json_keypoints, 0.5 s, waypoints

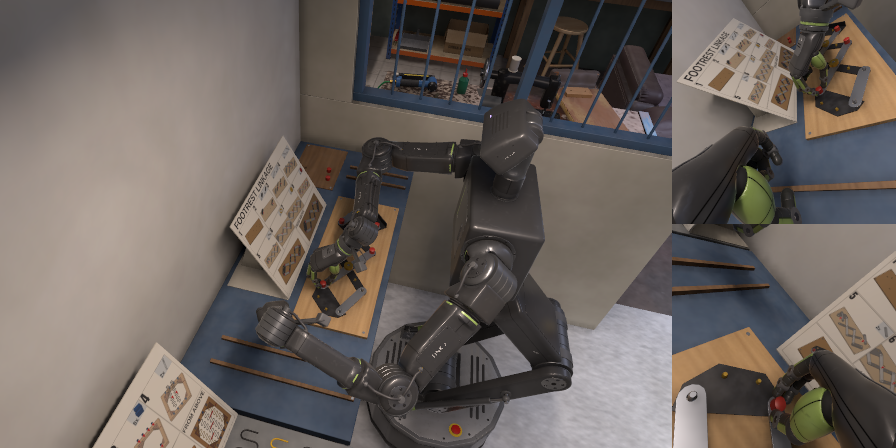R 441 100 837, 0 0 -100, 95 31 0, 12, tips 15 32 124, 24 59 126, 6 59 125, -10 43 56, -22 42 51. L 490 340 920, 0 0 -100, -38 93 0, 18, tips 17 -24 106, 17 -70 108, 6 -43 74, -10 -40 66, -21 -39 60. Base. Camera 270 936 1950, 12 -69 -71, -98 -21 4
{"right": {"points": [440.8, 101.1, 956.9, 425.5, 95.6, 836.9, 455.9, 105.4, 836.8], "thumb": [14.6, 31.8, 124.0], "index": [23.9, 58.5, 125.6], "middle": [6.0, 58.9, 125.3], "ring": [-10.4, 43.1, 55.6], "little": [-21.9, 41.8, 50.6]}, "left": {"points": [490.2, 339.8, 1039.9, 482.6, 357.1, 919.9, 496.8, 322.2, 919.9], "thumb": [16.6, -24.1, 106.3], "index": [16.8, -70.5, 107.6], "middle": [6.4, -43.1, 73.9], "ring": [-9.9, -40.0, 65.9], "little": [-21.2, -38.8, 59.8]}, "base": [0.0, 0.0, 0.000]}

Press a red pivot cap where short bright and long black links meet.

{"right": {"points": [440.6, 77.7, 1000.4, 419.3, 70.3, 880.5, 461.6, 84.0, 880.4], "thumb": [14.7, 27.0, 123.9], "index": [23.8, 67.1, 125.4], "middle": [6.0, 67.0, 125.0], "ring": [-10.1, 40.3, 61.3], "little": [-21.9, 39.4, 54.9]}, "left": {"points": [490.2, 339.8, 1039.9, 482.6, 357.1, 919.9, 496.8, 322.1, 919.9], "thumb": [16.4, -23.3, 106.0], "index": [16.7, -71.0, 107.7], "middle": [6.4, -43.1, 74.0], "ring": [-10.0, -40.4, 65.4], "little": [-20.9, -38.7, 59.8]}, "base": [0.1, 0.0, 0.000]}
